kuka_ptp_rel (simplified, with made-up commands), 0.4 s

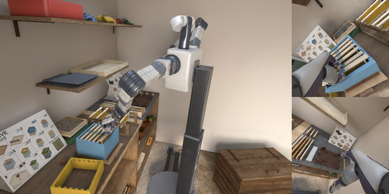R joints 1 140 -38 123 -28 7 155, 412 -470 462, 0 0 -100, 100 0 0, 96, tips 15 -12 123, 21 106 124, 4 106 125, -13 107 122, -28 104 102. L joints -2 87 -53 120 -2 -45 100, 351 436 175, 0 7 -100, -97 -26 -2, 2, tips 15 -34 125, 16 -59 126, 7 -44 65, -10 -42 58, -22 -41 52. Torso joints 927. Base. Camera -354 1207 835, 46 -81 -36, -86 -51 5

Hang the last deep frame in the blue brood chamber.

L: PTP_REL {A1 0.41, A2 -1.26, A3 0.10, A4 0.05, A5 1.16, A6 -2.40, A7 -2.37}
L: GRIP(0.0)
L: SET_thumb({thumb_x 1.3, thumb_y 0.3, thumb_z 0.5})
